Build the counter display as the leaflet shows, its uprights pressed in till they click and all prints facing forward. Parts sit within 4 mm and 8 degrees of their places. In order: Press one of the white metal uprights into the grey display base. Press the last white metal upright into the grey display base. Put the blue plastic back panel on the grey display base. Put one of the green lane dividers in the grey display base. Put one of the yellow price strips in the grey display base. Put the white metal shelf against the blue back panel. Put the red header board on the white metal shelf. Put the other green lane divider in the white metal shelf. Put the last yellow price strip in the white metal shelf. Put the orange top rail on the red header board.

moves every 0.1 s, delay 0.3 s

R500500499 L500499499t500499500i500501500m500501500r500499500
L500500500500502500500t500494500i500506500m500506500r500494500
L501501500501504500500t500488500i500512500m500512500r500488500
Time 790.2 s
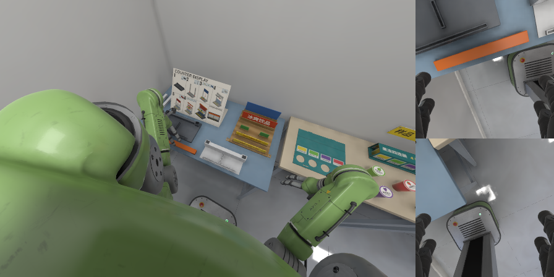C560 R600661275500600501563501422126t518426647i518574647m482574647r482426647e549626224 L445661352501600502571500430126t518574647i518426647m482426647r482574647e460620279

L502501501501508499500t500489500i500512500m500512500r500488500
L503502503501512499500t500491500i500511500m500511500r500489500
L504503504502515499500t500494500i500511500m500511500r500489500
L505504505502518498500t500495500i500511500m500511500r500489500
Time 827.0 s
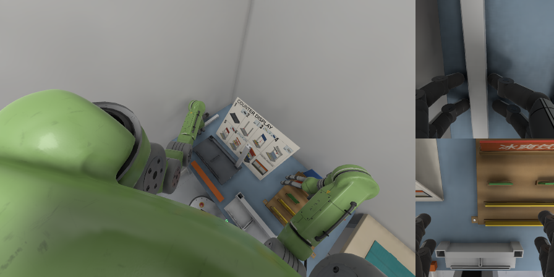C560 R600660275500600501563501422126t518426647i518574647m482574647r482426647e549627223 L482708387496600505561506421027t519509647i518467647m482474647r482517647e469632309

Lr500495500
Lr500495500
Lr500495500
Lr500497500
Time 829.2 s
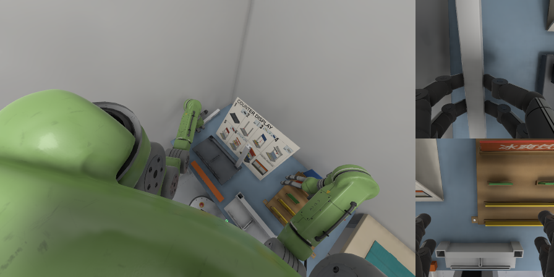C560 R599660275500600501563501422126t518426647i518574647m482574647r482426647e549627223 L483700386509599514561506421014t519502644i518473645m482475646r482504644e467634302

L506488496511504484500t500465471i500556461r500453454
L506489497511503484500
L506489497511503484500
L506488497511503484500
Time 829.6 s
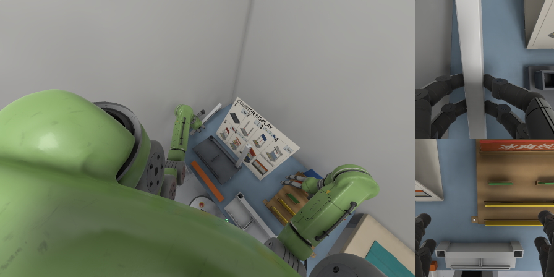C560 R600660275500600501563501422126t518426647i518574647m482574647r482426647e549627223 L487694385531590529559506420014t519502644i518473645m482475646r482504644e463638291

L506488497510503484500
L506488498510503484500
L506488498510503484500
L505488498510502484500
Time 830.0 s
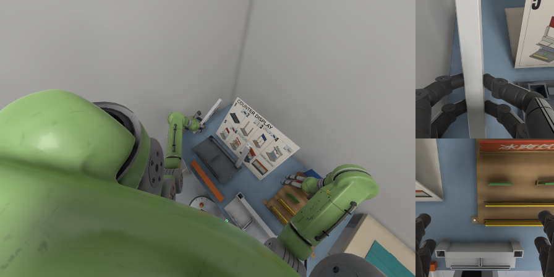C560 R600660275500600501563501422126t518426647i518574647m482574647r482426647e549627223 L490689385552575541557505418014t519502644i518473645m482475646r482504644e462640283

L505488497510502483500
L506488496511501483500
L507488496511499484500i500556460m500557456r500453455
L508489493510498484500
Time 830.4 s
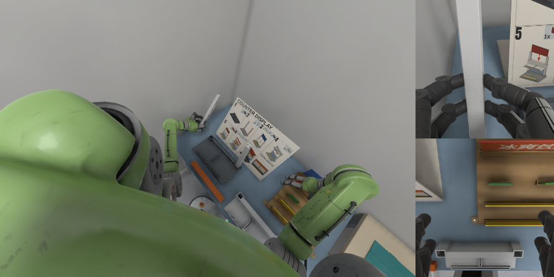C560 R600660275500600501563501422126t518426647i518574647m482574647r482426647e549627223 L493684385569554548555504416014t519502644i518473645m482475646r482504644e461641279

L509489490510497484500
L511491483511495485500
L514493476511494486500
L517498469510495487500
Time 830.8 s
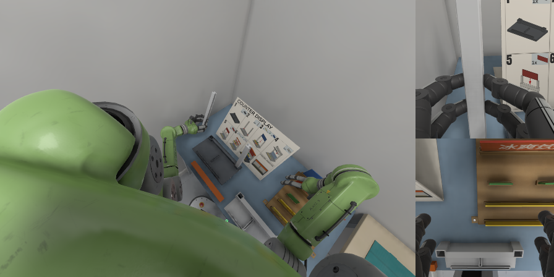C560 R600660275500600501563501422126t518426647i518574647m482574647r482426647e549627223 L497678383578529555557503418014t519502644i518473645m482475646r482505644e461642275

L517503466508496490500
L513506471505498494500
L509505480503500497500
L504502491
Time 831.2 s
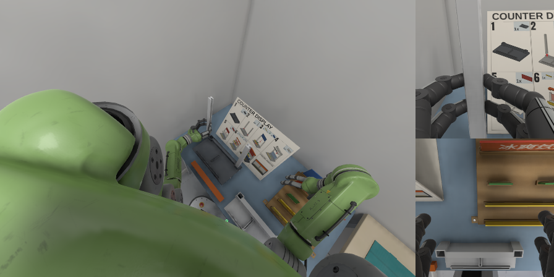C560 R600660275500600501563501422126t518426647i518574647m482574647r482426647e549627224 L503676373577505564564503423014t519502644i518473645m482475646r482505644e463643264

L501501497
hold
Lt499466472r500453456
hold
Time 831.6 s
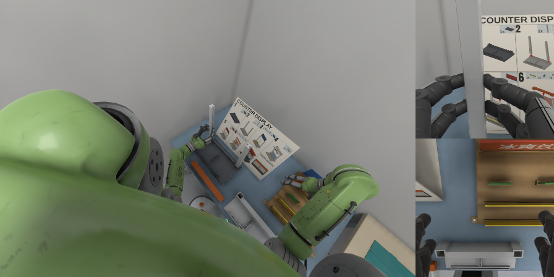C560 R600660275500600501563501422126t518426647i518574647m482574647r482426647e549627224 L506678366576500565565504424014t519502644i518473645m482475646r482505644e463643257

L500501499501499500500
L500504500501499501500
L501507500501499502500
L501507500
L500507499
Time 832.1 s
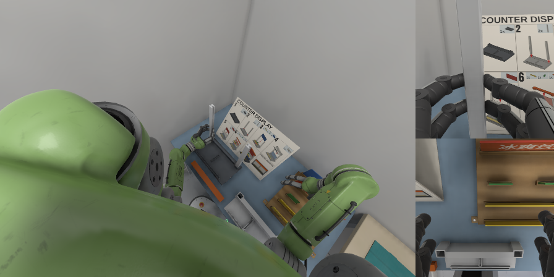C560 R600660275500600501563501422126t518426647i518574647m482574647r482426647e549627224 L506678366576500565565504424014t518502644i518473645m482475646r482505644e463643257

L499506499
L499507499
L500507499
L500504499
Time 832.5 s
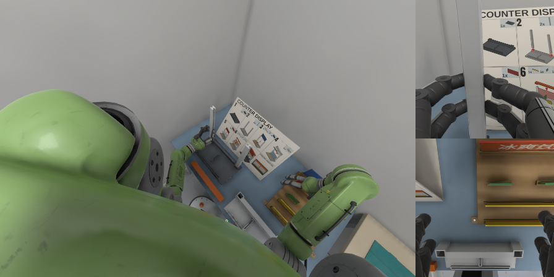C560 R600660275500600501563501422126t518426647i518574647m482574647r482426647e549627224 L506681366575500566566506425014t518502644i518473645m482475646r482505644e463643258

hold
Lt500466472r500453457
hold
L500500499
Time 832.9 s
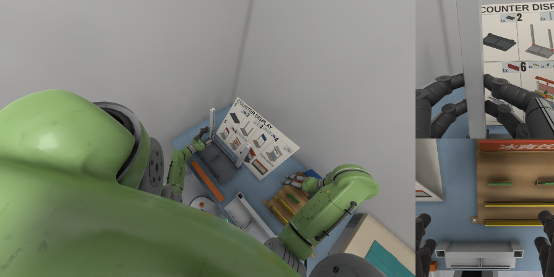C560 R600660275500600501563501422126t518426647i518574647m482574647r482426647e549627224 L506684366575500566566506425014t518502644i518473645m482475646r482505644e463644260

L500504499
L500508499
L499509499
L500509499
L500508500
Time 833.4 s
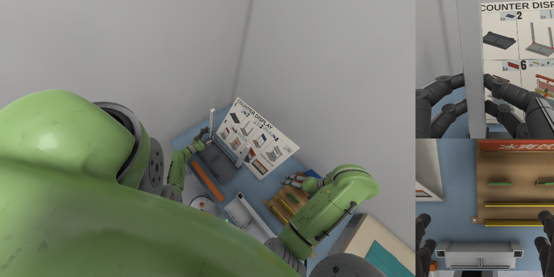C560 R600660275500600501563501422126t518426647i518574647m482574647r482426647e549627224 L506685366575501566566506425014t519502644i518473645m482475646r482505644e463644260

L500510499
L500512499
L501514499t499464469i500555462m500556458r500452451
L501515499
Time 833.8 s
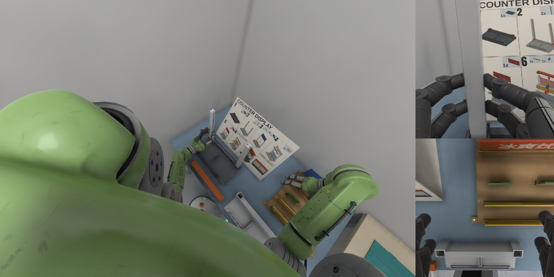C560 R600660276500600502563501422126t518426647i518574647m482574647r482426647e549627225 L506687368575500566566507425014t519502644i518473645m482476645r482505644e463644263

L500515499
hold
hold
L500511499
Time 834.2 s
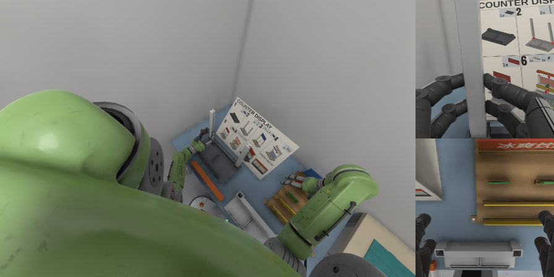C560 R600660276500600502563501422126t518426647i518574647m482574647r482426647e549627226 L506688368575499566566508425014t519502644i518473645m482476645r482505644e463644265

L500507499
L500503499
L500500499
L500498499
L500497500
